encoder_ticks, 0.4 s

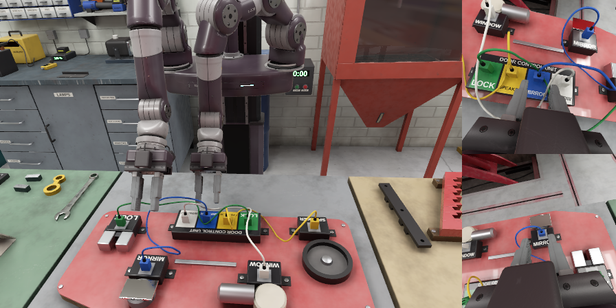R joints -8 41 29 92 11 -28 -4, 600 -130 184, 72 1 -70, 1 -100 -1, 32. L joints -40 48 40 89 44 -42 -4, 472 -21 100, 71 2 -71, 2 -100 0, 38. Torso joints 875. Base. Camera 1075 132 618, -84 -12 -52, -11 99 -5
1952,2516,2381,3090,2178,1730,1999,32,1590,2590,2503,3056,2553,1565,2002,38,875,0,0,2048

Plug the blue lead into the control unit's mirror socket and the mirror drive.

1952,2516,2381,3089,2179,1730,1999,32,1599,2594,2508,3049,2531,1563,2017,38,875,0,0,2048
